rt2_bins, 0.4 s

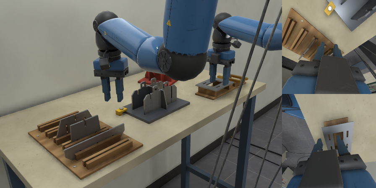R 359 -293 68, 0 0 -100, 100 0 0, 48. L 451 159 111, 0 -1 -100, -84 -54 1, 31. Base. Camera -211 631 438, 70 -62 -37, -68 -74 -4

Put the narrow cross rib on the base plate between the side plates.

0 128 128 128 128 128 128 124 121 200 108 128 128 38 171 128 128 128
